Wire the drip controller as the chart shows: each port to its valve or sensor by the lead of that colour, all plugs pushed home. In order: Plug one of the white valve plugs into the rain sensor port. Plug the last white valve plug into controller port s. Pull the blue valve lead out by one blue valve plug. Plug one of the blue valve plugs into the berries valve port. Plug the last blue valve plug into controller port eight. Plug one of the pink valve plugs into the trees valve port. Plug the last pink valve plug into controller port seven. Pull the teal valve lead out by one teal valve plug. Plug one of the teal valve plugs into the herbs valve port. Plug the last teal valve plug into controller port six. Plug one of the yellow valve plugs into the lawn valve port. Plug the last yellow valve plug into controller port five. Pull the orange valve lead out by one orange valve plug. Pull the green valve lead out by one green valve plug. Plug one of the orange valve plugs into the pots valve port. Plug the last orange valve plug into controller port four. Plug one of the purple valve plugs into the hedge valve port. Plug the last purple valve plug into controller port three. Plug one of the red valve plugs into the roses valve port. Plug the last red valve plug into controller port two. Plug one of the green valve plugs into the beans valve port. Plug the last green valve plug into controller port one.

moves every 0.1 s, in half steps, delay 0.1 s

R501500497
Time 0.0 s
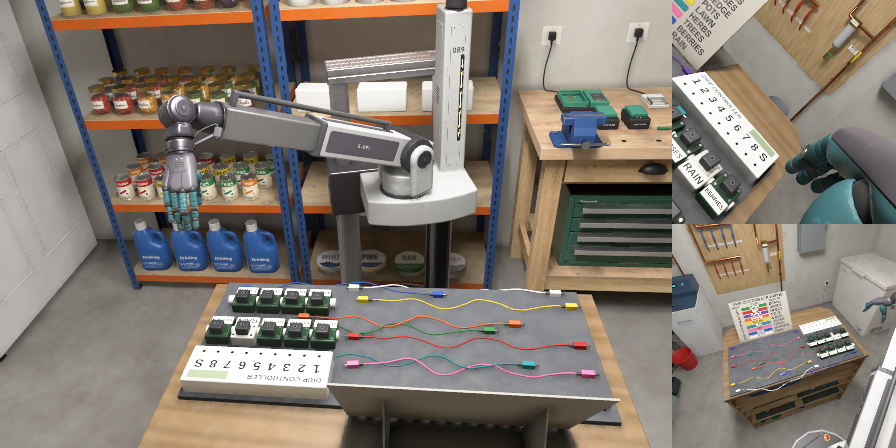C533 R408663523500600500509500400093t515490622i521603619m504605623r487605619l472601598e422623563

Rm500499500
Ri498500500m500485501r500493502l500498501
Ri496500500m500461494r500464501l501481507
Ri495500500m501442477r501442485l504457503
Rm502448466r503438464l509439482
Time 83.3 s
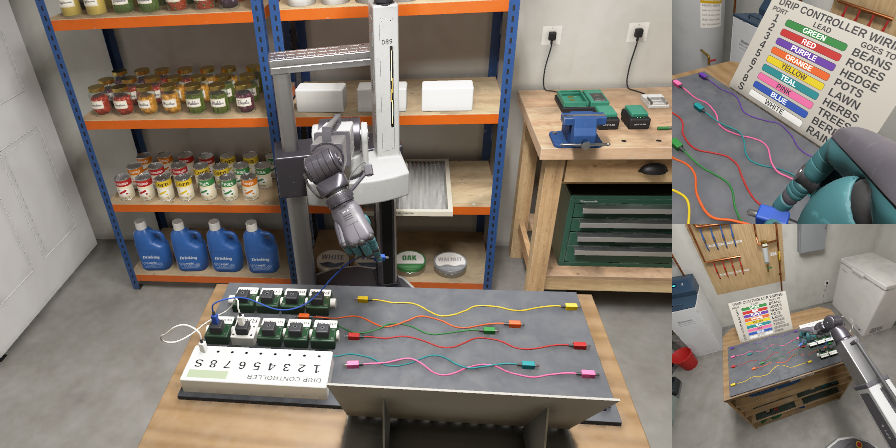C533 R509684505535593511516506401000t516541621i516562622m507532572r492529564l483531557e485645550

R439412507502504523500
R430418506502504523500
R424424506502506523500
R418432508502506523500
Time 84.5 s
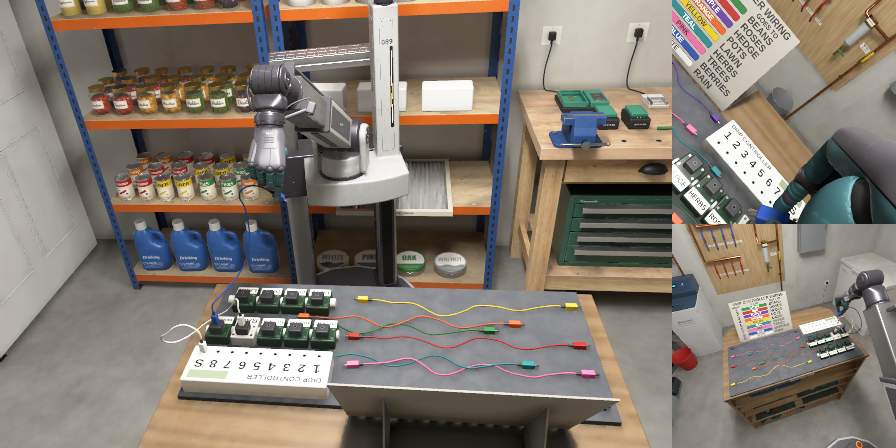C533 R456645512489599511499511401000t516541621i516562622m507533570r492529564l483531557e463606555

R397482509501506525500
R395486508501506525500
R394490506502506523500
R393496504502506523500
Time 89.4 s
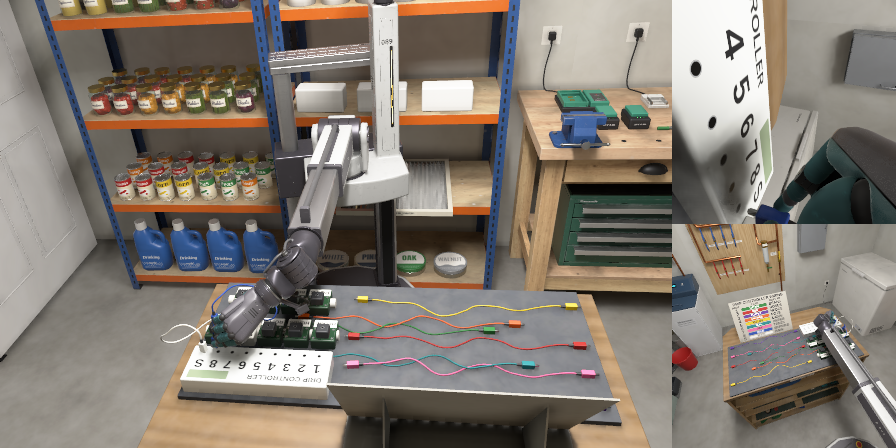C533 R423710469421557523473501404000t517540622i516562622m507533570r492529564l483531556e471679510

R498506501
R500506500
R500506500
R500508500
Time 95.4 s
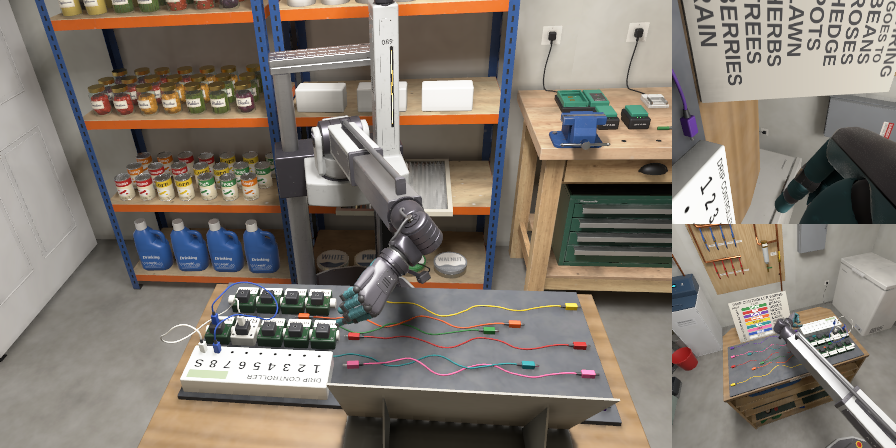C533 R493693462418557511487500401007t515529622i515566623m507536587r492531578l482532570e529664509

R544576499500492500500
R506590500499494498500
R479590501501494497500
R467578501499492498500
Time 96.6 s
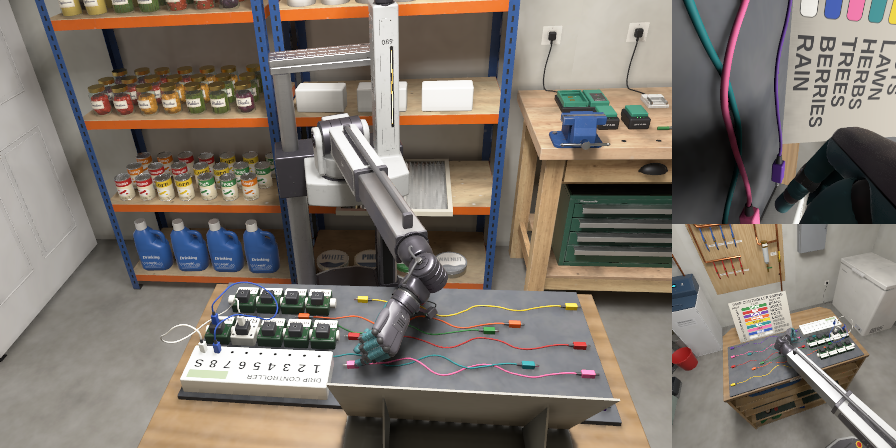C533 R497722462418557502497500400007t515529622i515566623m507536587r492531578l482532570e531689513

R496506499
R492512501500498500500
R490518501
R492520501
R494518500
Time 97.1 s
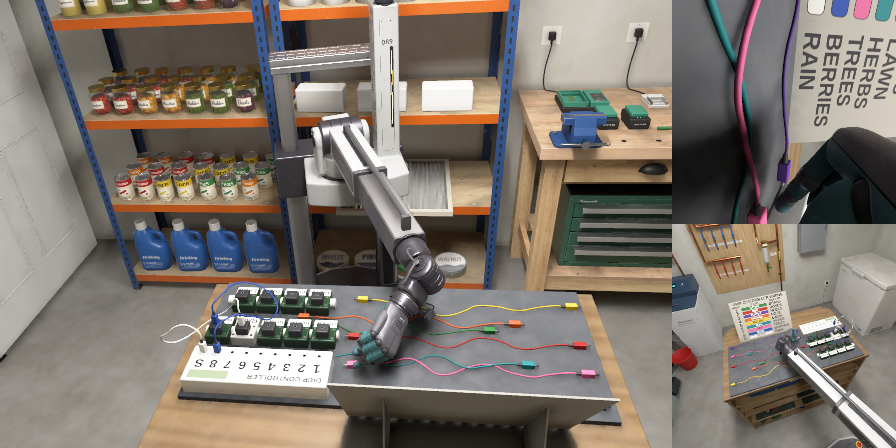C533 R496724462418557502498500400007t515529622i515566623m507536587r492531578l482532570e530691514

R496512499
R497506499499498498500
hold
hold
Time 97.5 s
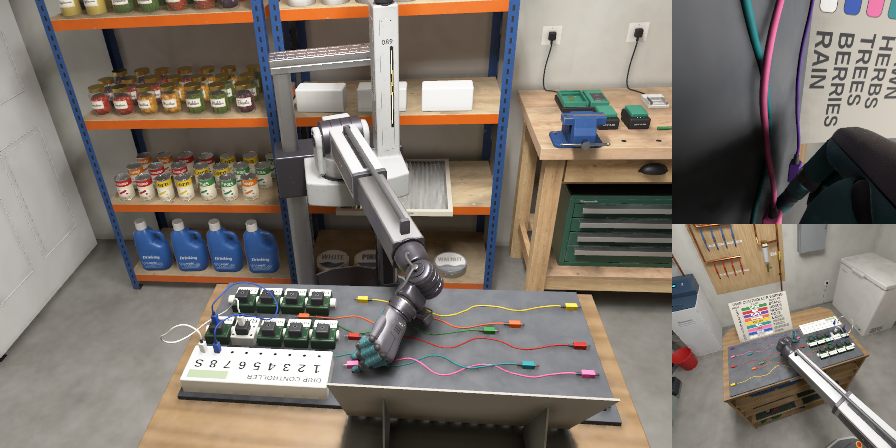C533 R496727462418557501499500400007t515529622i515566623m507536587r492531578l482532570e529693514

Rt500502500i500498500
Rt500505500i501495499
Rt500505500
Rt500505500
Rt500504500i500502501
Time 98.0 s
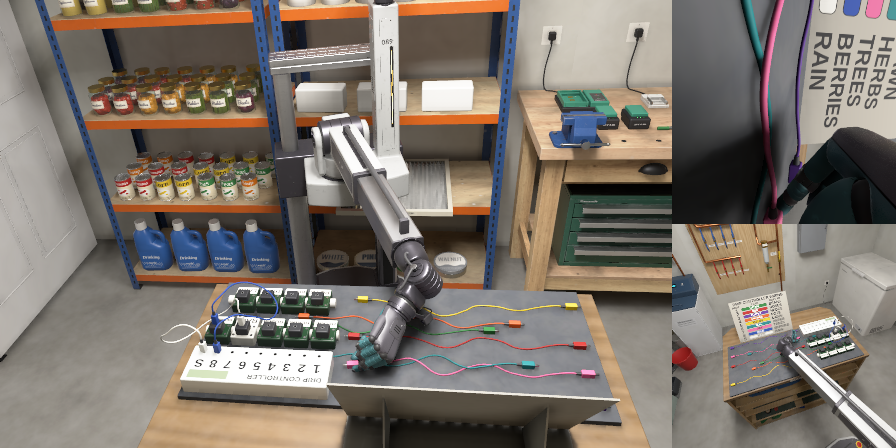C533 R496727462418557501499500400001t515533622i516561622m507536587r492531578l482532570e529693514

Rt500504500i499504501
Rt500499500i500502501
Ri500498500
Ri501496499
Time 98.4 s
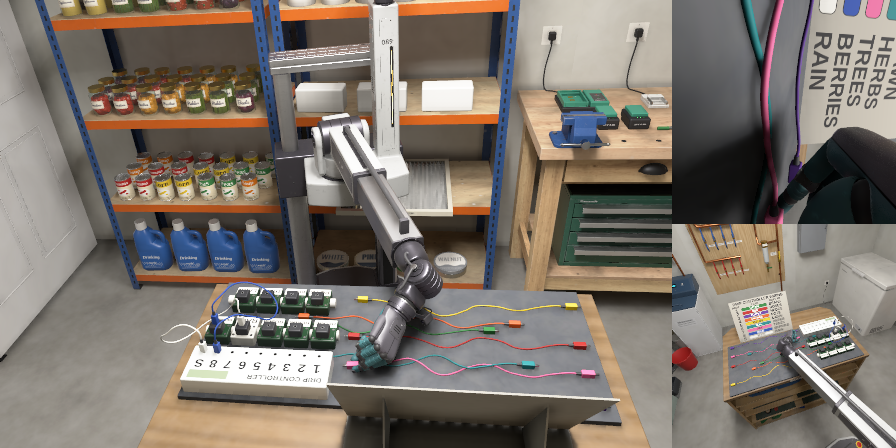C533 R496727462418557501499500400000t515536622i516564623m507536587r492531578l482532570e529693514

Ri500495499
hold
Ri499503501
Rt501508497i500501500
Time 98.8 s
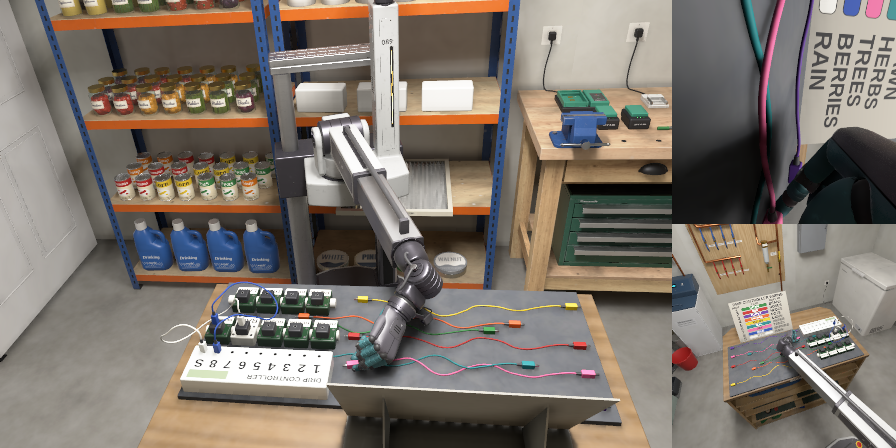C533 R496727462418557501499500400000t515534622i516560622m507536587r492531578l482532570e529693514

Rt503524490i503484495m500499496r500499496l501500497
Rt505534483i506470488m500498496l502499496
Rt504533482i506466485m500498496r500499496
Rt504531483m500498496r500499496l502499496
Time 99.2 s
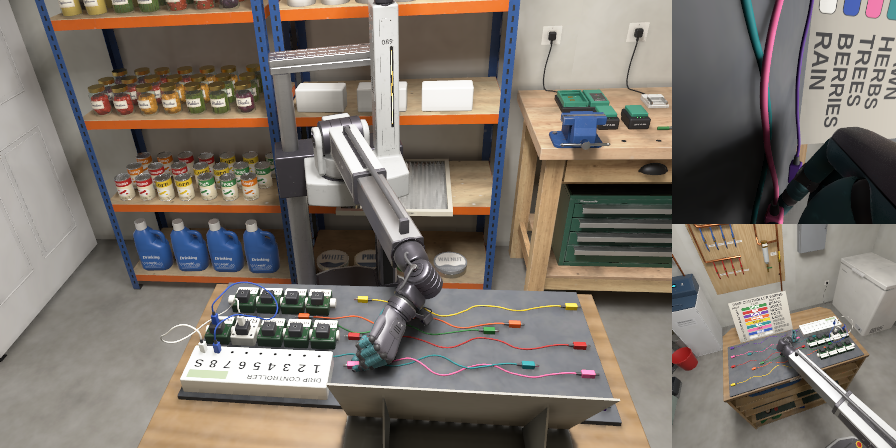C533 R496727462418557501499500400000t516540620i516562622m507536584r492531576l482532568e529693514

Rm500498496r500499496l501499496
Rt505531482m500498496r500499496l501499496
Rm500499496r500499496l501499496
Rm500499496r500499496l501500497
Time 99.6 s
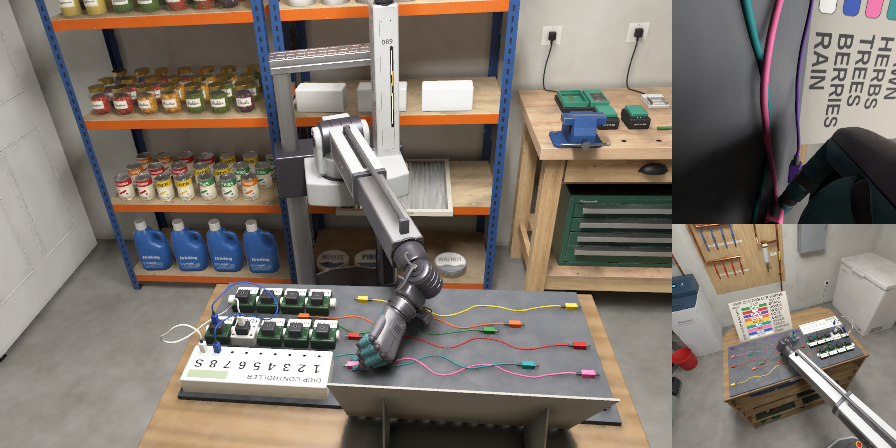C533 R496727462418557501499500400000t515540621i516561622m506534581r492530572l484530562e529693514

R498498501m500499496r500499496l501500497
R498482501m500499496r500499496
R498462501m501499496r500499496l500501498
R497430499499502492500m501499496r500500496
R493404498498504482500m500499496
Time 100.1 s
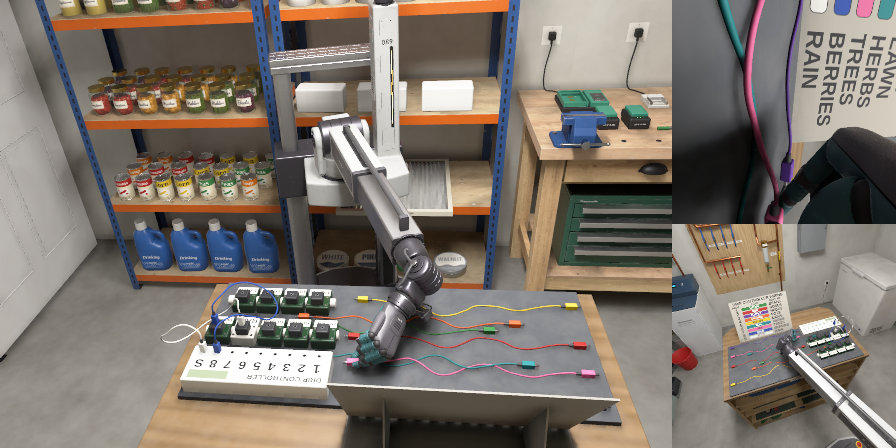C533 R496724462418557501499500400000t516540621i516561622m506533576r492528568l484530559e529690514

R480394499496504472500
R466396500495504463500m500500497r500500497
R442408499495506462500
R421424499495506462500
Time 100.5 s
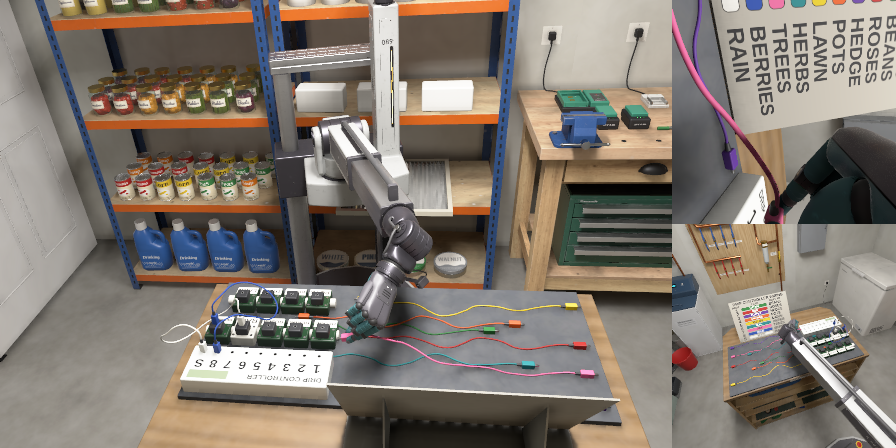C533 R493703462430572501496498400000t516540621i516561622m507532572r492528565l483531557e521667514

R403448496495504462500
R392468496493504462500
R388484502493506462500
R389494510493506462500
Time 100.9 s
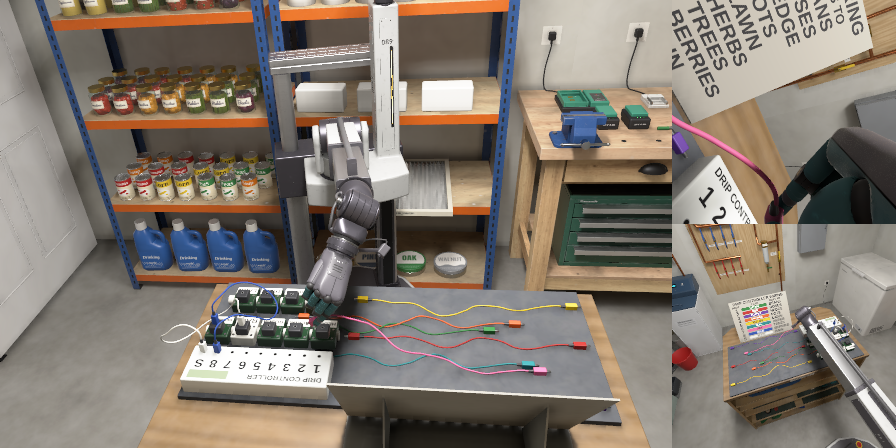C533 R475691461453588501492496400000t515540621i516561622m507532571r492528564l483531557e496651514

R395498527495504462500
R402498546495504462500
R421498569494506464500
R439500585494506464500
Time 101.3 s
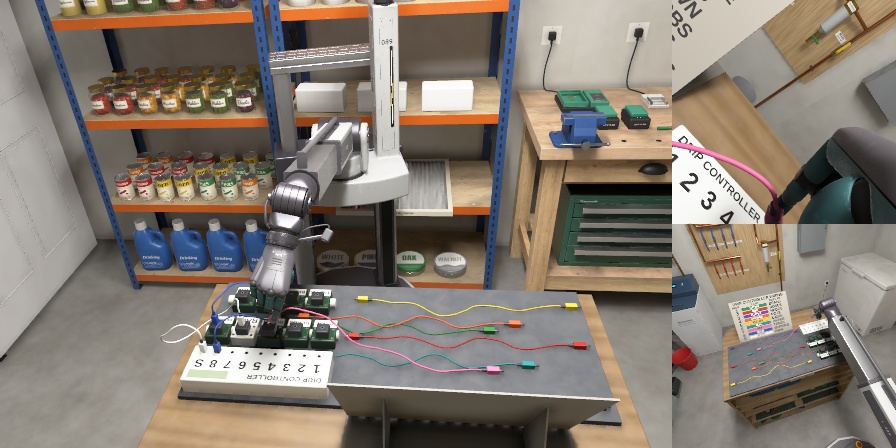C533 R454691466479598498487495401000t515540621i516561622m507532571r492528564l483531557e468648520

R459500598495506462500
R471500604497506461500
R480504605495504462500
R487510605495504462500
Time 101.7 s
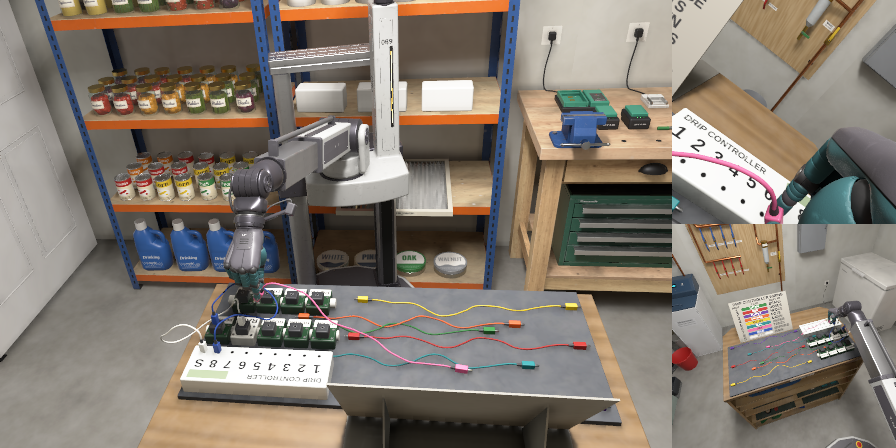C533 R445691486506600494481495402000t515540621i516561622m507532571r492528564l483531557e450649540

R488520604497504461500
R488534598497504461500
R490554574497504461500
R493568545497506463500
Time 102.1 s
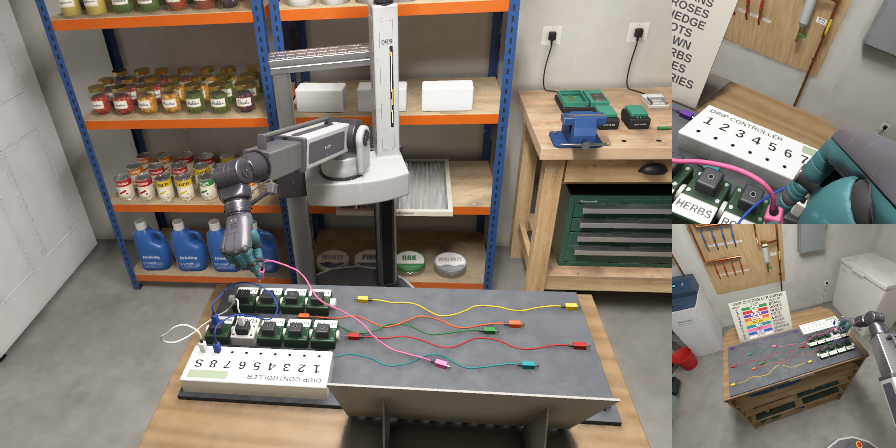C533 R442695508533594489477497403000t515540621i516561622m507532571r492528564l483531557e439656563

R495560521497504469500
R496544506498502475500
R497524499499502485500
hold
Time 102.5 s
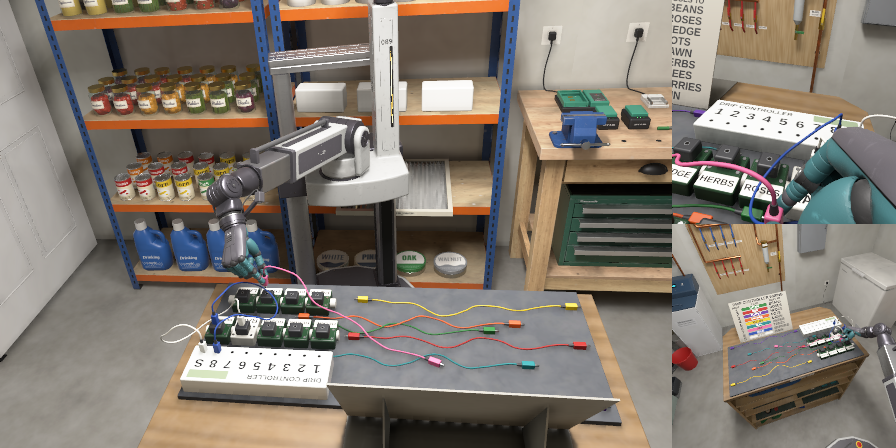C533 R442706514554583485473500404000t515540621i516561622m507532571r492528564l483531557e432670571

hold
Rt505534480i506465484m500500499r499501498
hold
hold
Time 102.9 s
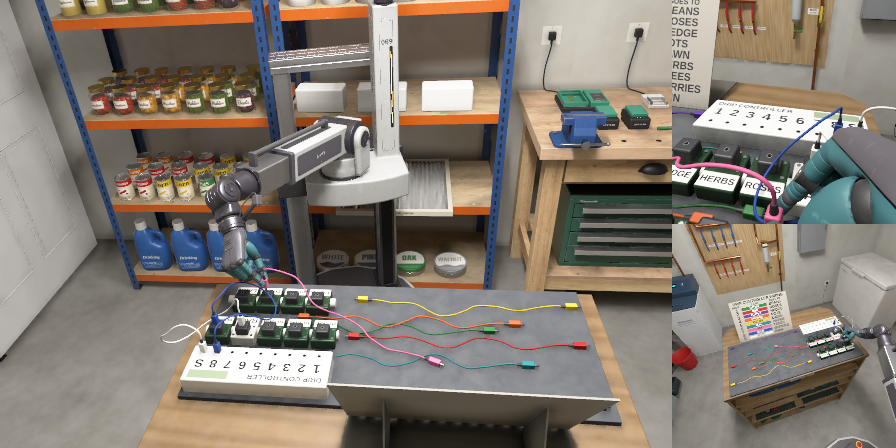C533 R442707514555582485473501404000t515540621i516562622m507532570r492529564l483531557e431671571

hold
R501502497
hold
hold
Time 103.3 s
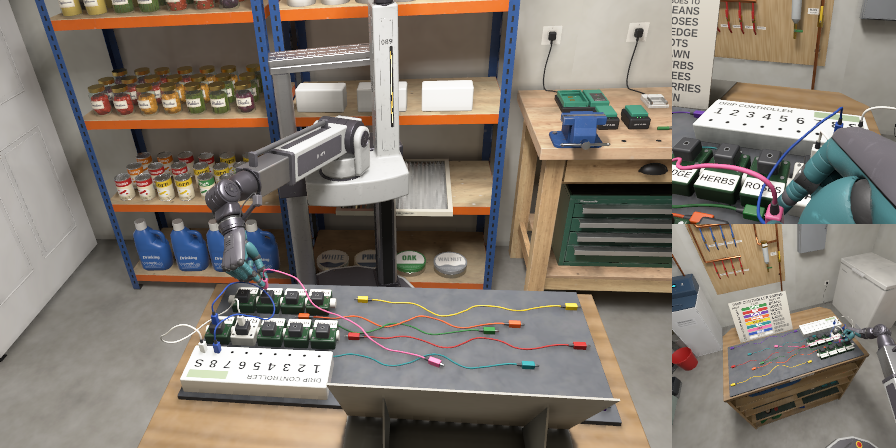C533 R442707514555582485473501404000t515541621i516562622m507532570r492529564l483531557e431671570

R502500499
hold
R500502500
R499504503499500498500
R499506503497500497500
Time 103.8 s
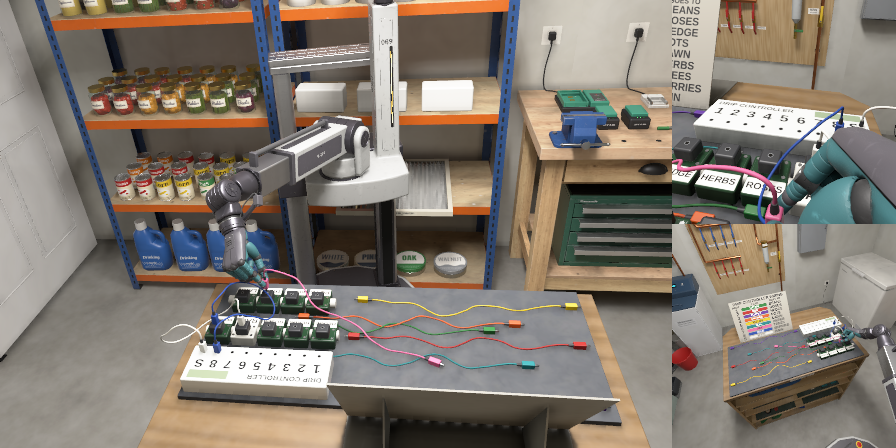C533 R442707514555582485473501404000t515541621i516562622m507532570r492529564l483531557e431671571

R501506502
R501506502
R500506500
R499508498
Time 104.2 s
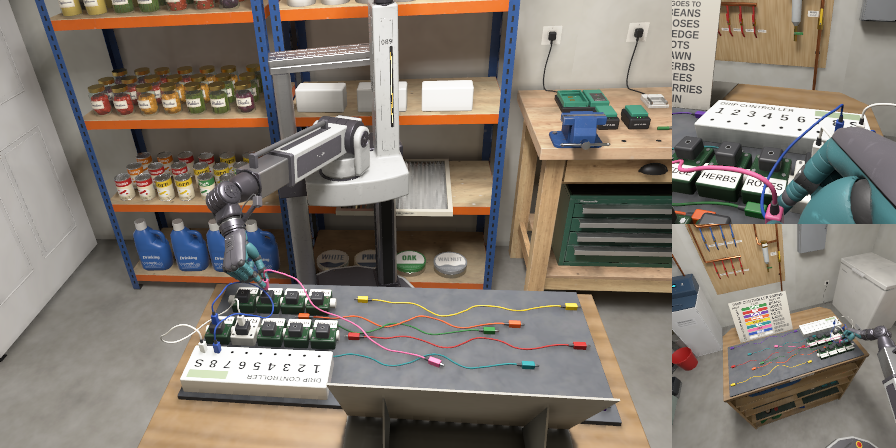C533 R442708515556581484473500404000t515541621i516562622m507532570r492529564l483531557e431673572

R499508498
R500508500
R502508499
R502508499
